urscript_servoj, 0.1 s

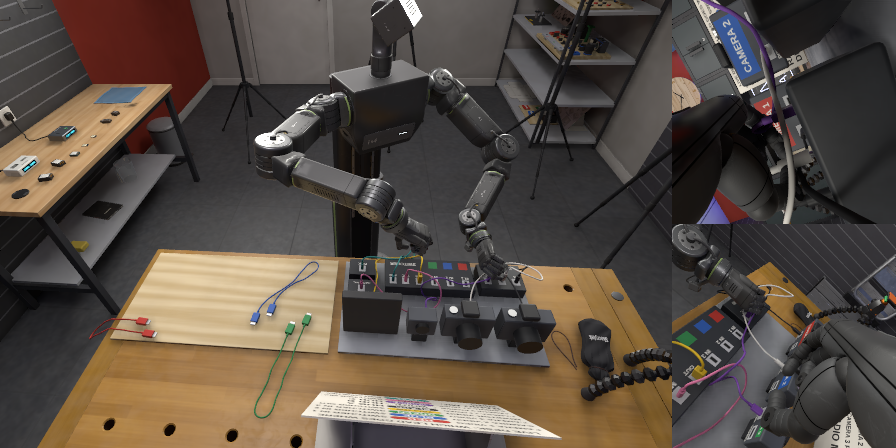R joints 101 51 -101 87 -61 57 146, 568 -193 257, -5 2 -100, 46 89 0, 8, tips 15 25 91, 15 54 92, 5 36 62, -9 33 55, -18 33 50. L joints 53 31 -89 86 -41 -49 38, 644 98 81, 88 39 -27, -44 88 -18, 2, tips 13 -27 91, 16 -44 93, 6 -38 52, -9 -36 47, -18 -35 43. Torso joints 845. Base. Camera 1067 -601 925, -68 28 -68, 42 91 -4
servoj([1.7628, 0.8888, -1.7617, 1.5100, -1.0643, 0.9975, 2.5541]) # right
rq_move(229) # right
set_thumb([0.015, 0.025, 0.091]) # right
set_index([0.015, 0.054, 0.092]) # right
set_middle([0.005, 0.036, 0.062]) # right
set_ring([-0.009, 0.033, 0.055]) # right
set_little([-0.018, 0.033, 0.050]) # right
servoj([0.9177, 0.5340, -1.5534, 1.5018, -0.7174, -0.8486, 0.6648]) # left
rq_move(249) # left
set_thumb([0.013, -0.027, 0.091]) # left
set_index([0.016, -0.044, 0.093]) # left
set_middle([0.006, -0.038, 0.052]) # left
set_ring([-0.009, -0.036, 0.047]) # left
set_little([-0.018, -0.035, 0.043]) # left
set_torso([0.845])
set_base([0.000, 0.000, 0.0000])

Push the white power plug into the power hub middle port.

servoj([1.7618, 0.8877, -1.7613, 1.5081, -1.0638, 0.9970, 2.5528]) # right
rq_move(230) # right
set_middle([0.005, 0.036, 0.063]) # right
set_ring([-0.009, 0.034, 0.055]) # right
set_little([-0.017, 0.033, 0.049]) # right
servoj([0.9124, 0.5323, -1.5540, 1.4947, -0.7250, -0.8457, 0.6712]) # left
rq_move(254) # left
set_thumb([0.015, -0.035, 0.088]) # left
set_index([0.017, -0.036, 0.087]) # left
set_little([-0.018, -0.034, 0.043]) # left
set_base([0.000, 0.000, -0.0001])
